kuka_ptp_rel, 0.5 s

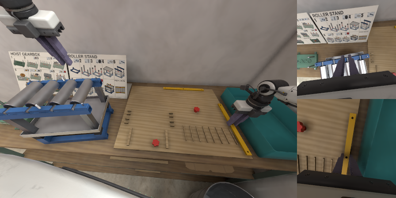R joints 92 43 -112 65 -80 71 9, 564 -360 29, 0 -1 -100, 19 -98 1, 22. L joints 127 73 -96 98 -90 108 -141, 445 463 345, 26 15 -96, 31 -95 -7, 16. Torso joints 398. Base. Head 15 45. Camera 149 21 529, 68 19 -71, 27 -96 0

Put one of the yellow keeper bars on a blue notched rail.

R: PTP_REL {A1 7.57, A2 0.16, A3 1.54, A4 6.40, A5 0.84, A6 7.17, A7 1.59}
R: GRIP(0.2)
L: PTP_REL {A1 -0.02, A2 -0.04, A3 -0.01, A4 -0.07, A5 -0.01, A6 -0.02, A7 -0.03}
